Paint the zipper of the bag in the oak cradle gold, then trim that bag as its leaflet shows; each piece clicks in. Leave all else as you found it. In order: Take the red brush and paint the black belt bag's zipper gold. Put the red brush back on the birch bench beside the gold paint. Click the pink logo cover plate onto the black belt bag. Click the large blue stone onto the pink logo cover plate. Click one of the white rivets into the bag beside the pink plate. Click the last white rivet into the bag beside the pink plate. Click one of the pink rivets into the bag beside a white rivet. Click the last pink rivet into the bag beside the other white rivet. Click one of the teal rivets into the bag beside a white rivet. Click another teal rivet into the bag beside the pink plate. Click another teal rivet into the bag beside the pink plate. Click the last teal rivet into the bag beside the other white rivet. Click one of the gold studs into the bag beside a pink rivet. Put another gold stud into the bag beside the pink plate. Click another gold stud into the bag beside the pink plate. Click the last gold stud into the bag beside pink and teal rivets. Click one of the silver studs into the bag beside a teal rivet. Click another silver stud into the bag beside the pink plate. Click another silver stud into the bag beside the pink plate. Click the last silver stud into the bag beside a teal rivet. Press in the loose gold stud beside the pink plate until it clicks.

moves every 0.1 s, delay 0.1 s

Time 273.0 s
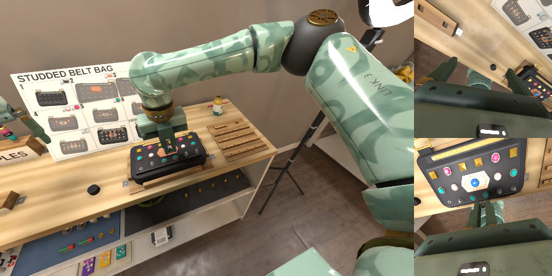C544 R470586322501600500593499536011e543517321 L386571305500600499574501568109e375538237

R453500484
R462504487
R473508491
R486509496
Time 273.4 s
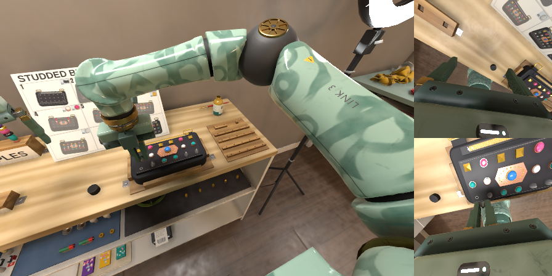C544 R452587316501600500593499536011e524519316 L386571305500600499574501568109e375538237

R496508499
R500506500
R500505500
hold
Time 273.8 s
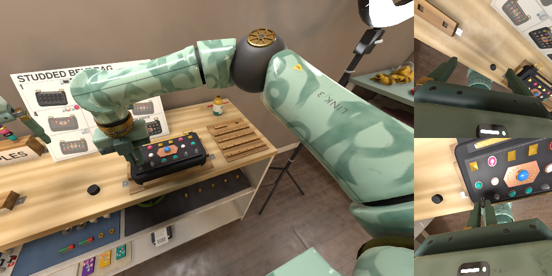C544 R450590315500600500593500536011e520522315 L386571305500600499574501568109e375538237

hold
R501499500
hold
hold
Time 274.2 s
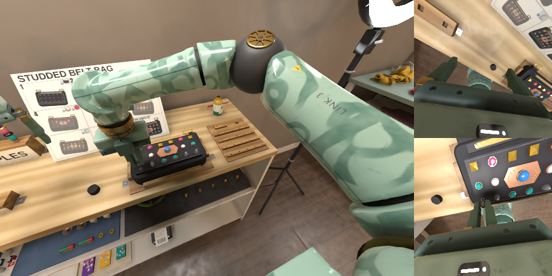C544 R450591315500600500593500536011e520523315 L386571305500600499574501568109e375538237

hold
R500504500
R500509500
R500510500
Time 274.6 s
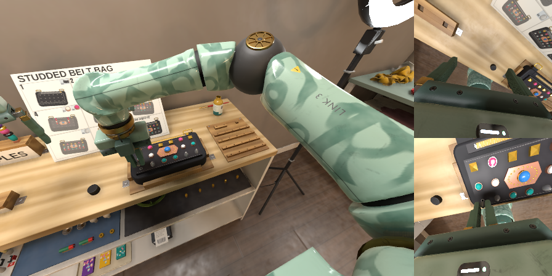C544 R450593315500600500593500536011e520524315 L386571305500600499574501568109e375538237

R500507500
R501505500
R501505500
R501504500
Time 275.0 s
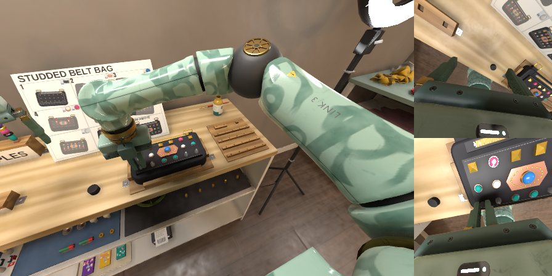C544 R450595315500600500593500536011e520525315 L386571305500600499574501568109e375538237

hold
hold
R500503500
R500507500
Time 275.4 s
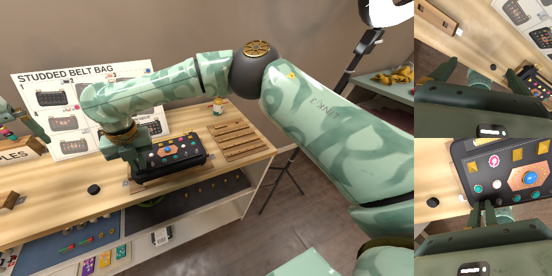C544 R450596315500600500593500536011e520526315 L386571305500600499574501568109e375538237

R501509501
R501510501
hold
R501506501
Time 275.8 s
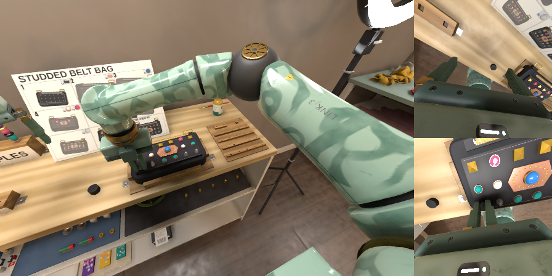C544 R449597316500600500593500536012e520527316 L386571305500600499574501568109e375538238

R501501501
R501496501
R501495501
hold
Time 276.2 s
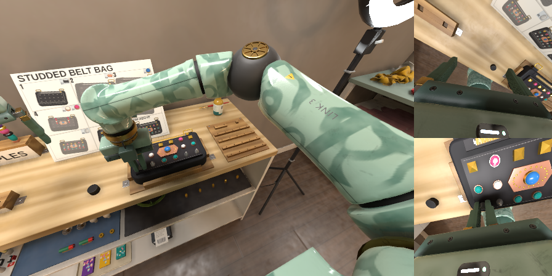C544 R450597315500600500593500536012e520526315 L386571305500600499574501568109e375538237

hold
hold
R501500500
R501501500500500500510
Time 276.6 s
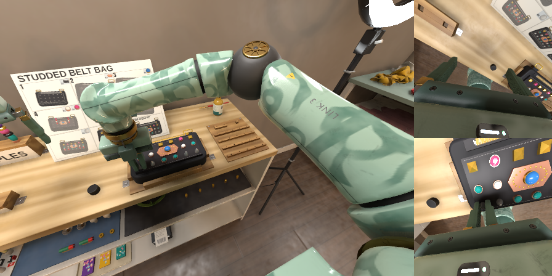C544 R450596315500600500593500536012e520526315 L386571305500600499574501568109e375538237

R501501500500500500507
hold
hold
hold
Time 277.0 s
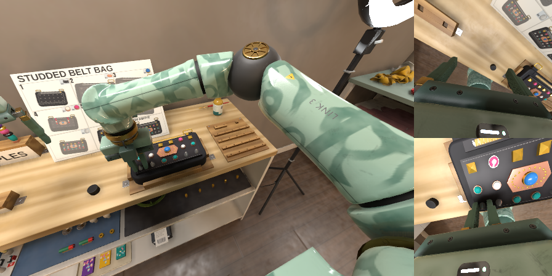C544 R450597315500600500593500536019e520527316 L386571305500600499574501568109e375538237

hold
R500484500
R502469501500500500540
R512464504500500500540
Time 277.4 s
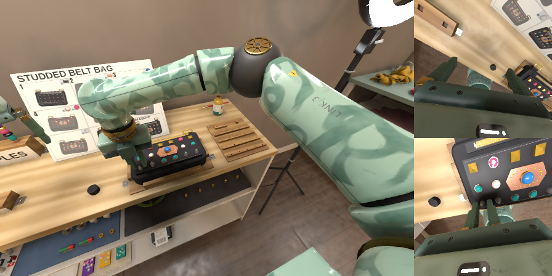C544 R450590316500600500593500536039e521523315 L386571305500600499574501568109e375538237

R525468509500500499540
R537479516500500499540
R546490520500500500531
R551496521
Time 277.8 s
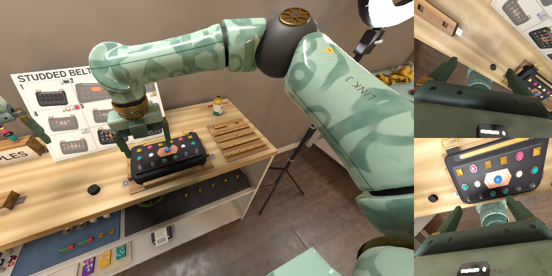C544 R462581321500600500593500536110e531517318 L386571305500600499574501568109e375538237

R552497522
R551497522
R550496521
R552496522
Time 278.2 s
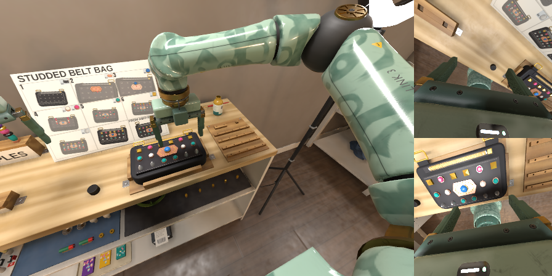C544 R484579330499600500593501536110e553516322 L386571305500600499574501568109e375538237

R552497522
R551497522
R551497522
R550497521
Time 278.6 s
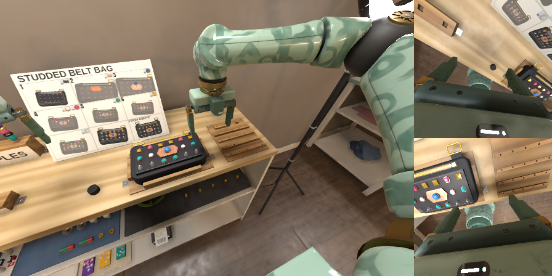C544 R506578340499600500593501536110e573518321 L386571305500600499574501568109e375538237

R547497519
R536498515
R523499509
R512500504
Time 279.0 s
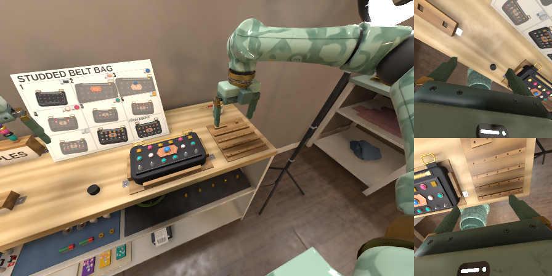C544 R523577348499600500593501536110e588521317 L386571305500600499574501568109e375538237

R504500501
hold
hold
R487502498500500500460
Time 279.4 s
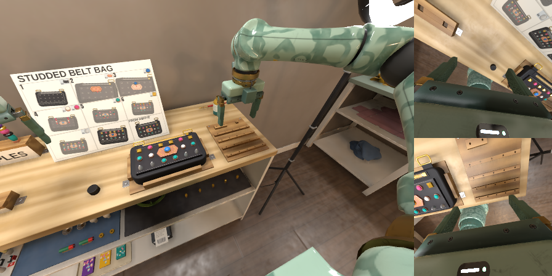C544 R525577348500600500593500536110e590521316 L386571305500600499574501568109e375538237

R472504496500500500460
R459506495500500500460
R450506494501500500460
R447507493501500500460
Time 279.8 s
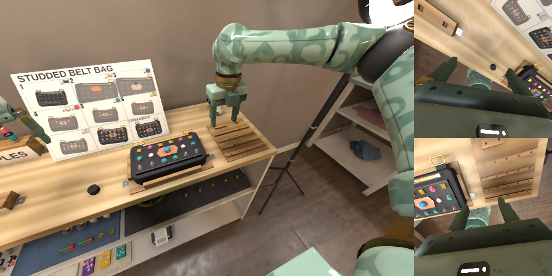C544 R512579347500600499593500536049e581520320 L386571305500600499574501568109e375538237

R445508492500500501487
R445508492
R445508493
R447509493
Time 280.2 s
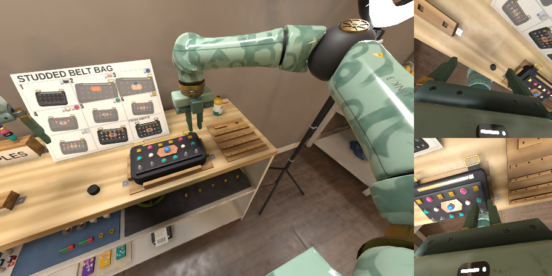C544 R487583344500600499593500536021e559520324 L386571305500600499574501568109e375538237

R450511493
R465516495
R481519497
R493513500
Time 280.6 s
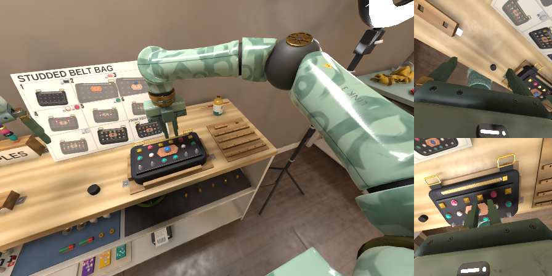C544 R469590342501600500593500536021e538526322 L386571305500600499574501568109e375538237

hold
hold
hold
hold
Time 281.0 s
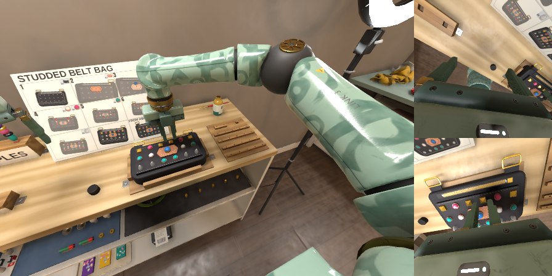C544 R468591342500600500593500536021e537527323 L386571305500600499574501568109e375538237

hold
hold
R500506500
R500512501
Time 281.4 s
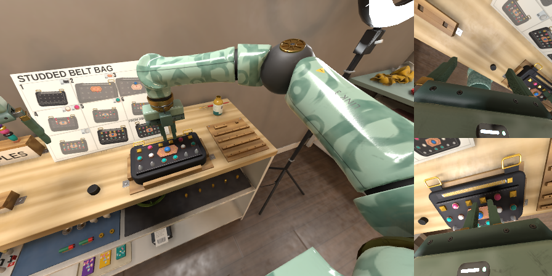C544 R468591342500600500593500536021e537527323 L386571305500600499574501568109e375538237

R500513501
R500510500
R500505499
hold
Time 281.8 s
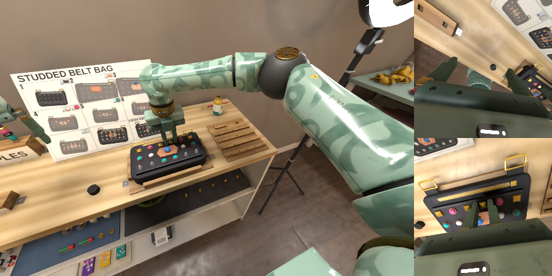C544 R468597342500600500593500536021e537530323 L386571305500600499574501568109e375538237

hold
R501500500500500500486
hold
hold
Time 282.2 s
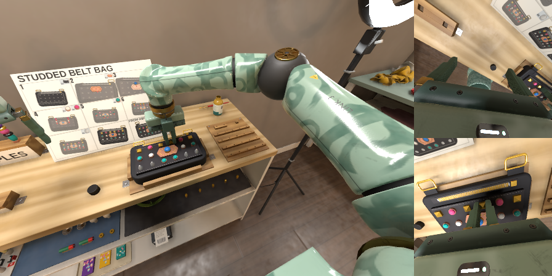C544 R468597342500600500593500536013e537530323 L386571305500600499574501568109e375538237

R500499499
hold
hold
hold
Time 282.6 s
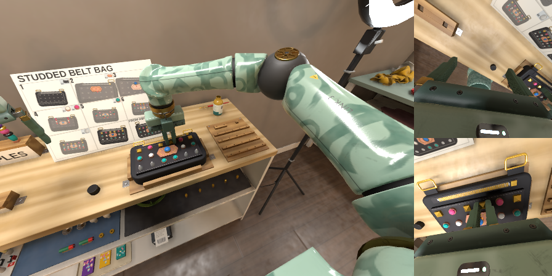C544 R468597342500600500593500536013e537530323 L386571305500600499574501568109e375538237

R500503500
R500505500
R501508500e498501500
R501509499
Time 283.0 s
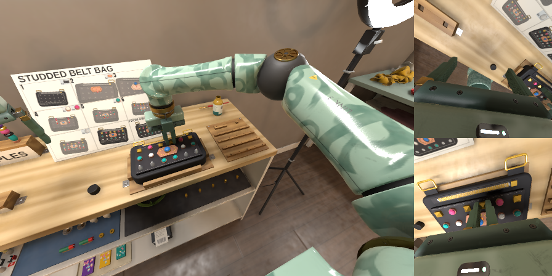C544 R468597342500600500593500536013e536531323 L386571305500600499574501568109e375538238

hold
R501507500
R501502499
R501497499
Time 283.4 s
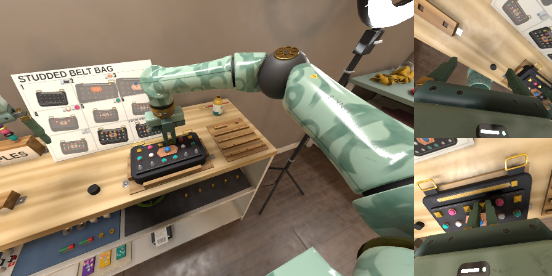C544 R468597342500600500593500536013e536530323 L386571305500600499574501568109e375538238

R500496499
hold
hold
hold
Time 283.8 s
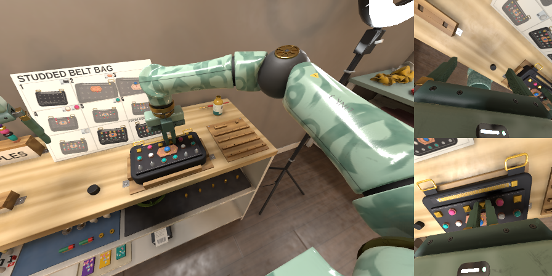C544 R468597342500600500593500536013e536529323 L386571305500600499574501568109e375538237

R501499500
R501500500500500500510
R501500500500500500506
hold
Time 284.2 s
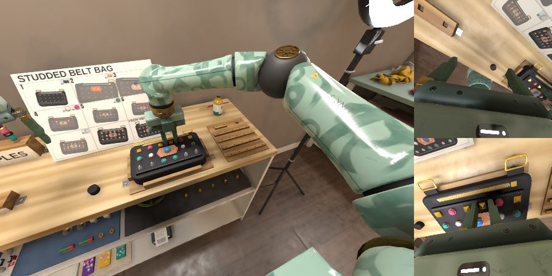C544 R468597342500600500593500536019e537529323 L386571305500600499574501568109e375538237

hold
R500500499
hold
hold
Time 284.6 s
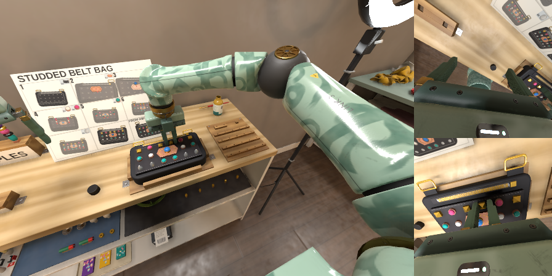C544 R468597342500600500593500536019e536529323 L386571305500600499574501568109e375538237

R500485499
R502470500500500500540
R512464501500500500540
R524467502500500500540
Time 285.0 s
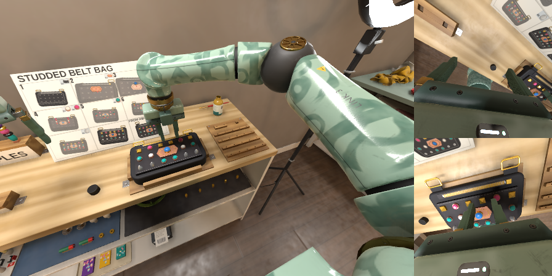C544 R470587342500600500593500536059e539524322 L386571305500600499574501568109e375538237

R538478504500500499540
R549489505500500499533
R554494505
R554495505
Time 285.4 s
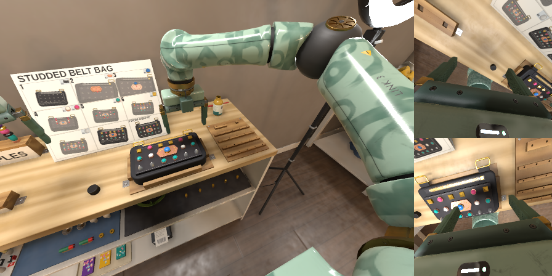C544 R486580344500600501593500536110e552519323 L386571305500600499574501568109e375538237

R554495505
R554495505
R554495506
R551495505
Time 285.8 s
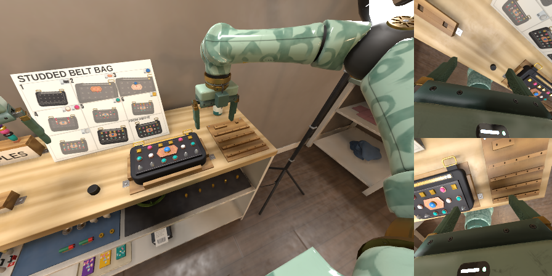C544 R510578347499600501593500536110e575519321 L386571305500600499574501568109e375538237

R540497503
R528498502
R514499501
hold
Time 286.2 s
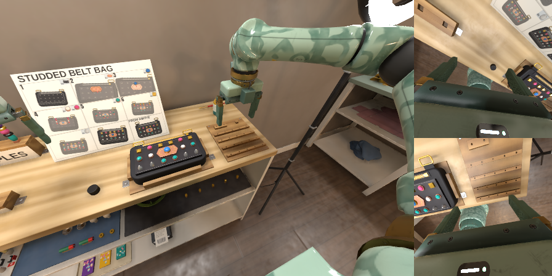C544 R525577348500600500593500536110e590521316 L386571305500600499574501568109e375538237

hold
hold
hold
hold
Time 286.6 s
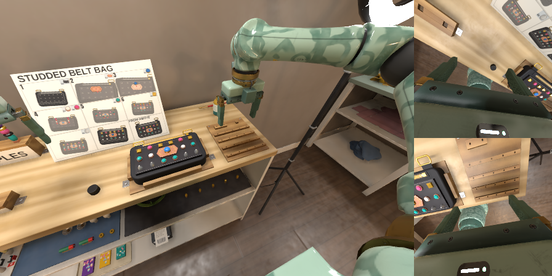C544 R525577348500600500593500536110e590521316 L386571305500600499574501568109e375538237

hold
hold
hold
hold
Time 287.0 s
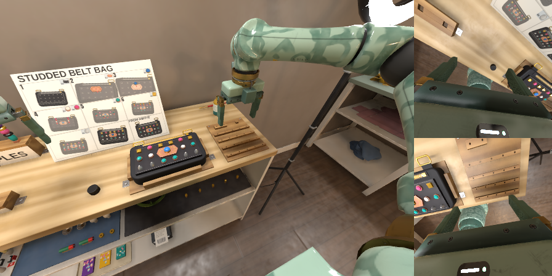C544 R525577348500600500593500536110e590521316 L386571305500600499574501568109e375538237

hold
hold
hold
hold
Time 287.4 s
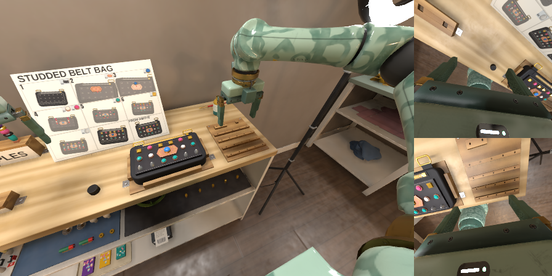C544 R525577348500600500593500536110e590521316 L386571305500600499574501568109e375538237

hold
hold
hold
hold
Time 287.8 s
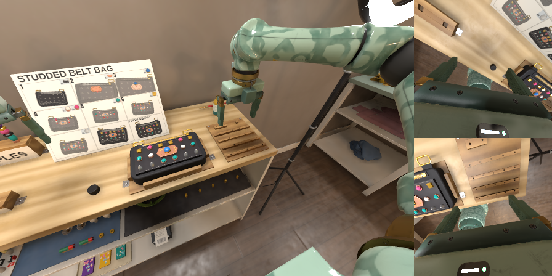C544 R525577348500600500593500536110e590521316 L386571305500600499574501568109e375538237

done
